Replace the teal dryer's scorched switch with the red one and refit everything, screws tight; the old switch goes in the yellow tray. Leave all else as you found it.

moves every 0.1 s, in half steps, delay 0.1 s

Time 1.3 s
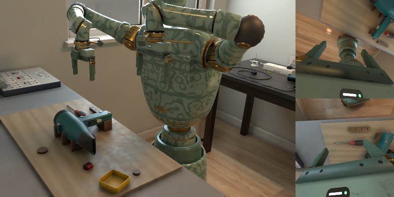C521 R434601568501600500574500433110e416538637 L507577496501600501426500567110e575529471

hold
L501500502 B501501498
B505504494
B510507489
B514511484
B518514479
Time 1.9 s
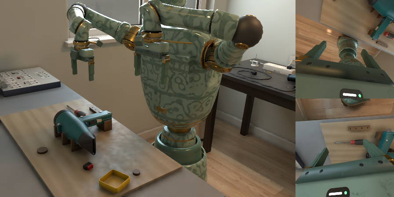C521 R432601567501600500573500431110e416538637 L505577494501600500427500569110e572529468

R503498501 L502498499 B521516476
B523517474
B523517473
B523516474
B522516476
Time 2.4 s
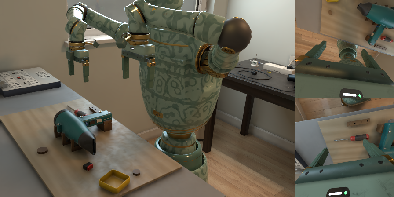C521 R428601563501600500566500425110e419538635 L493577483501600501434500575110e559529452

B518514479
B515511482
B511508487
B506505493
hold
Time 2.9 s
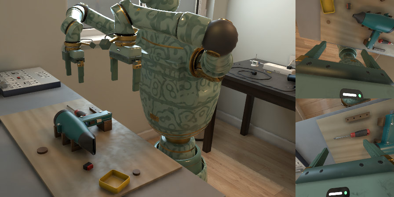C521 R425601561501600500561500421110e421538633 L484577477501600501439500580110e547529440

hold
hold
hold
hold
hold
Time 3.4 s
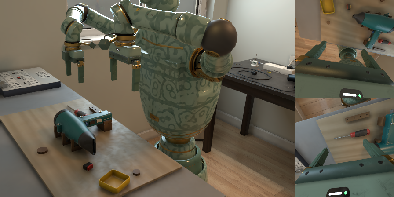C521 R425601561501600500561500421110e421538633 L484577477501600500439500580110e546529440

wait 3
R500502500 L500502500
Re501490497 Le500496500
Re501482497 Le500490500
Re501476497 Le502486499
Re502476495 Le502486499
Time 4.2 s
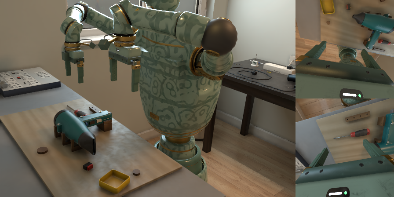C521 R425601561501600500561500421110e421536633 L484577477501600500439500580110e546528439

Re503476496 Le503486501
R500498500e503480496 L500500500e503488501
Re502484499 L500496500e500490500
hold
hold
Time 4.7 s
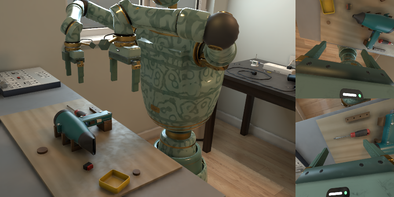C521 R425601561501600500561500421110e421530632 L484577477501600501440500580110e546524440

hold
hold
hold
L503498501
R502500495500506496500 L496504500501506502490
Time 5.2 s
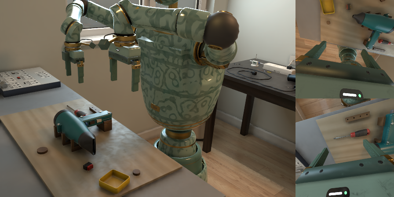C521 R425601561501600500561500421110e421530632 L484577477501600501440500580110e546524440

R499506482498520485500 L481516504500522504500
R497514467497536474500 L466530505500540509500
R495520455494550464500 L454542508501556513500
R495520446493558458500 L445548508501564518500
R494520441492562454500 L444550511501566518500
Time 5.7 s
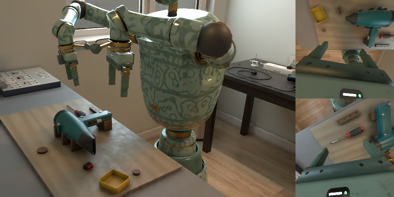C521 R425604555518598496538489408110e419534628 L478583478495600502464496593100e542532438

R493520439492562454500 L444550511503568517500
R493520439493562456500 L442552512503568517500
R492520438493564456500e491542484 L442554512502568520500
R490522437492564454500e494544490 L445556513502568520500
R487524436491564455500 L445558513501570518500
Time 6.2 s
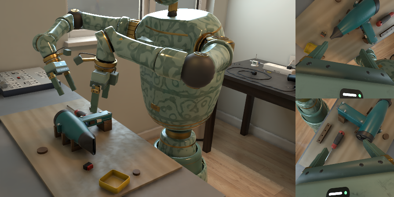C521 R423610538548583471474481405110e415546622 L462597481483598512527492596100e534552438

R487528436491564455500 L445562513501568518500
R487532441493558458500 L451562511503562517500
R489536449495548466500 L463560507501548513500
R495536464497532479500 L475550505500532509500
R501532481497516490500 L490538503
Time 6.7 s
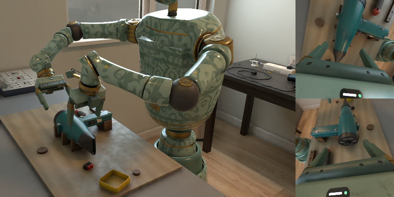C521 R419618522551560439425497434110e415560619 L449614484480595526576498565100e527571444

R503524494 L498524501
R503510498 L502510499499500503500
hold
L501498502
hold
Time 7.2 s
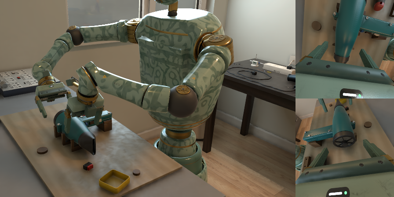C521 R419623519550557435420500439110e415564618 L447620485479594527580500560100e527575445

R501500502
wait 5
R503498501
hold
hold
R504502495500500500486 L499506503500500500488
R509508488 L497518506
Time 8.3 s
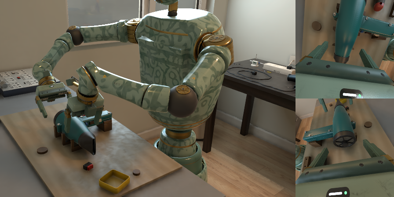C521 R420623519550557435420500439110e415564618 L447619485479594527580500560100e527575445

R515516482 L493528508
R518520479 L492534509
R517516481 L492532511500498500500
R513512486 L494524510
R510508490 L497516506
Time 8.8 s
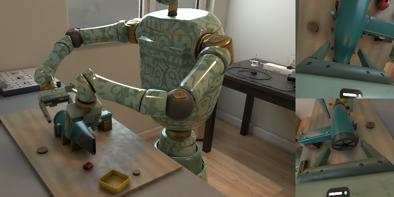C521 R423627515550557435420500439096e415566614 L445627487479594527580500561088e525579448

R505506493 L497512504
R503502496
hold
hold
R501498502500500500460 L500498500500500500460
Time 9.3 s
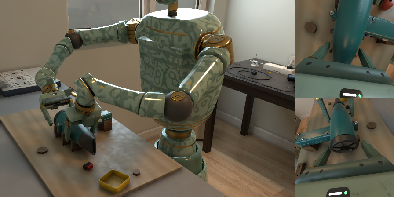C521 R424629513550557435420500439096e415567613 L445630488479594527579500561088e525581449

R501500502500500500460 L500498500500500500460
R500500500500500500460 L501498502500500500460
R500498500500500500490 L503498501500500500490
R501498502500500500490 L503498501500500500490
R501498502500500500490 L500498500500500500490
hold
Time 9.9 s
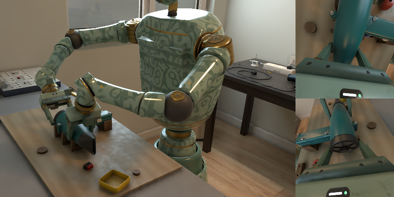C521 R424629513550557435420500439082e415568613 L445629488479594527579500561071e525581449

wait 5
R497500504 L502498499
R494500510e499492503 L503498498
R492500514e499492507 L505498497
R490498515 L505498497
R490498515
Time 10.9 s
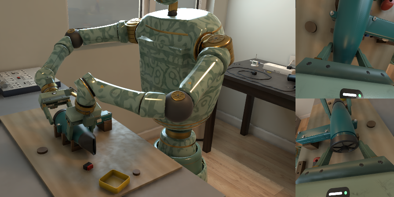C521 R423629515550557435420500440082e415566613 L445629488479594527579500561071e525581449

R487498519
R487498521
R487498519
R492500511
hold
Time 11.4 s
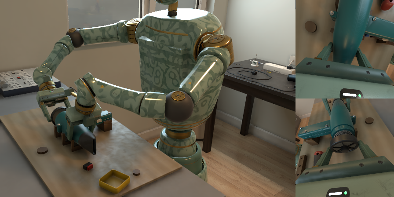C521 R419629520550557435420500439082e415566617 L445629487479594527579500562071e525581449

hold
R503498501
hold
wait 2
R489488504508494514500 L503500498500502500512
R476478507518486531500 L503496498
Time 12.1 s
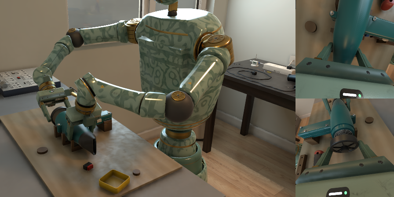C521 R419629520549558436421500439082e415566617 L445629487479594527579500562071e525581449

R465476511524478546500 L506482494
R456480516530474557500 L508466491
R448488518533472562500 L515450482504500503500
R444496518534470564500e503422443 L524442473510500506500
R444502515535470563500e508432441 L530452464521502516500
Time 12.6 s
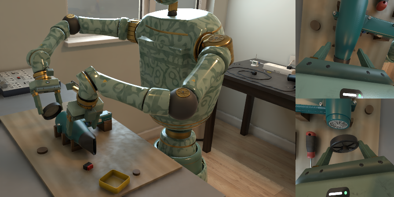C521 R408625524525589462441483421082e413549610 L447621484478593529579500561083e527578446

R442506515535470565500e508456445 L535468457532502523500
R443510516535472565500e506484453 L539492455536500528500
R440512516535472565500e505498456 L535510457536500528500
R441514513534470564500e504510454 L523526468528500521500
R445520513532472560500e504520454 L513536483515500510500
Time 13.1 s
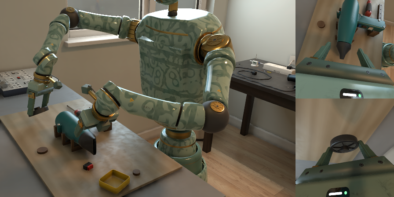C521 R392627528474596493476487404082e415540596 L456618473459574553579500561083e549584440

R455526509527476551500e507516455 L504532495505500504500
R467532507520482539500e508518457 L501522502
R483534503510490522500 L501512502
R496532500504496507500
R501524502
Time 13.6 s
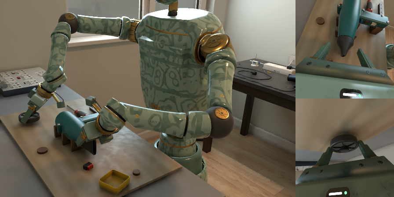C521 R382635529443582503495500400082e416545586 L457624471457571556579500561083e553589441

R502516503
R501508502
hold
hold
hold
R503498501500500500518
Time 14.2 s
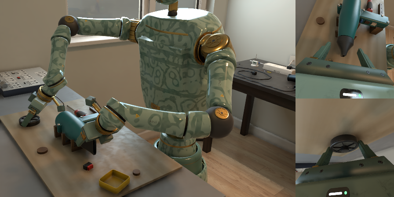C521 R382638530443582503495500400082e416547585 L457624471457571556579500561083e553589441

hold
hold
hold
R504486500
R513464499
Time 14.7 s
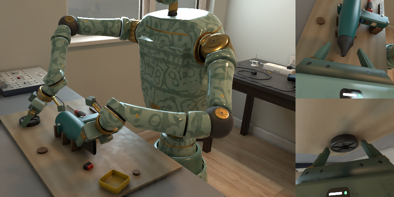C521 R383638530443582503495500400100e416547585 L457624471457571556579500561083e553589441

R529448498493508488500
R546442497484520468500
R556448494475526452500
R559460490472528447500
R555468487471530445500
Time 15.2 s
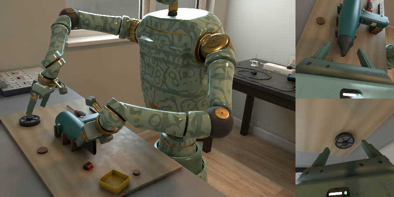C521 R393625528465594498479490403100e416540593 L457624471457571556579500561083e553589441

R552472487470532443500
R552476487470532443500
R552476487471530445500
R549478486471530445500
R548480484469532444500
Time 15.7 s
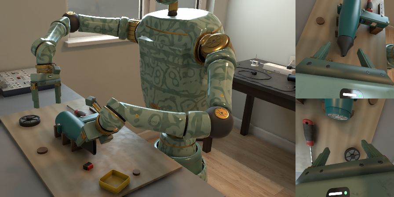C521 R407617525511596476446485417100e414546606 L457624471457571556579500561083e553589441

R548484484470532443500
R549490481470530443500
R544508480473526453500
R531530482482518469500
R522540485491510484500
